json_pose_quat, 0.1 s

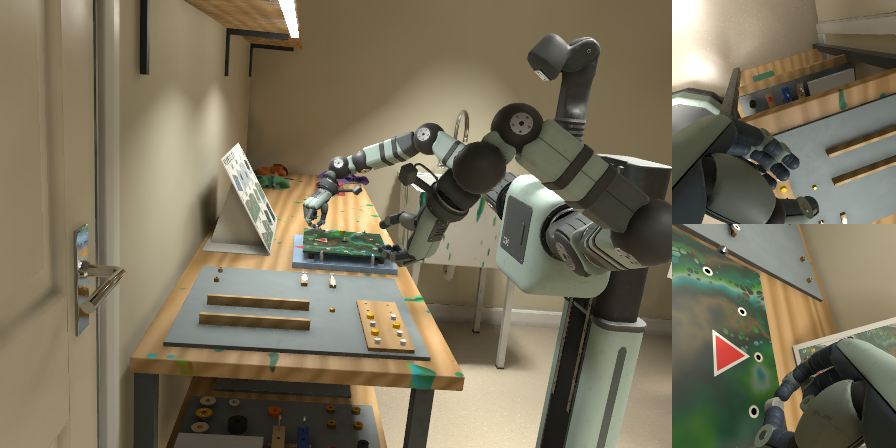R 555 -456 69, 1 0 -100, 73 68 0, 2, tips 15 27 90, 16 47 92, 6 37 53, -8 36 47. L 473 334 268, 56 -79 -24, 14 -19 97, 25, tips 12 -21 105, 18 -58 106, 4 -58 106, -10 -58 102. Base. Camera 622 1201 500, -8 -97 -24, -99 5 9
{"right": {"position": [0.555, -0.456, 0.069], "rotation": [0.005, 0.398, 0.917, 0.001], "gripper": 0.002, "thumb": [0.015, 0.027, 0.090], "index": [0.016, 0.047, 0.092], "middle": [0.006, 0.037, 0.053], "ring": [-0.008, 0.036, 0.047]}, "left": {"position": [0.473, 0.334, 0.268], "rotation": [0.587, 0.750, 0.241, 0.186], "gripper": 0.025, "thumb": [0.012, -0.021, 0.105], "index": [0.018, -0.058, 0.106], "middle": [0.004, -0.058, 0.106], "ring": [-0.010, -0.058, 0.102]}, "base": [0.000, 0.000, 0.000]}

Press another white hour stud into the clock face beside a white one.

{"right": {"position": [0.555, -0.454, 0.069], "rotation": [0.005, 0.398, 0.917, 0.000], "gripper": 0.000, "thumb": [0.015, 0.033, 0.088], "index": [0.017, 0.040, 0.088]}, "left": {"thumb": [0.012, -0.020, 0.105]}}
